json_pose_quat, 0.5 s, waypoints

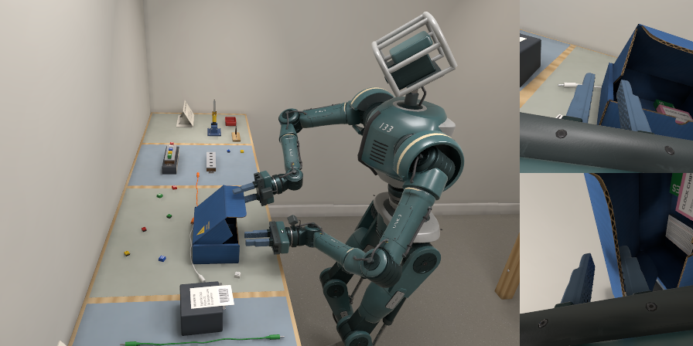R 553 -38 178, 96 18 -21, -20 -5 -98, 30. L 527 110 109, 100 1 -2, 1 -100 5, 28. Base. Camera 676 1174 906, -14 -88 -46, -99 13 6
{"right": {"position": [0.553, -0.038, 0.178], "rotation": [0.482, -0.600, 0.492, -0.406], "gripper": 0.030}, "left": {"position": [0.527, 0.110, 0.109], "rotation": [0.015, 0.713, 0.021, 0.700], "gripper": 0.028}, "base": [0.000, 0.000, 0.000]}

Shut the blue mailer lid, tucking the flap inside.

{"right": {"position": [0.558, -0.038, 0.195]}, "left": {"position": [0.544, 0.086, 0.106], "rotation": [0.009, 0.708, 0.001, 0.706]}}
